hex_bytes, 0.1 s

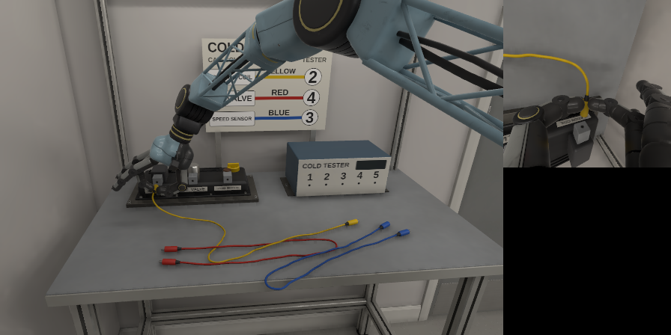R -272 423 825, -47 88 -3, -86 -47 -19, 4, tips 0 -16 157, 30 94 176, 0 11 160, -30 95 177. Camera 498, 0 39 92, 100 -1 0

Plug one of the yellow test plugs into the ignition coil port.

7E67FD80280280D807FFF800800800800800800800800800800800800
